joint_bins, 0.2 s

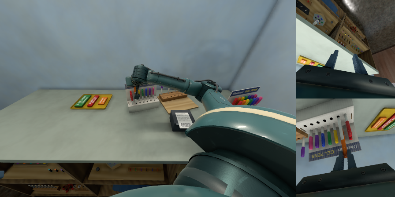R joints 66 60 -58 113 35 -85 68, 567 -344 205, 72 -29 -63, 39 92 2, 12. L joints 120 60 -125 122 -103 59 -125, 467 244 139, 42 -7 -90, 17 99 0, 46. Torso joints 369. Base. Head -40 36. Camera 96 -56 493, 62 -52 -58, -64 -77 0

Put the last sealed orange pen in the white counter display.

125 128 127 127 125 132 129 21 128 128 128 128 128 128 128 106 128 128 128 128 128 128
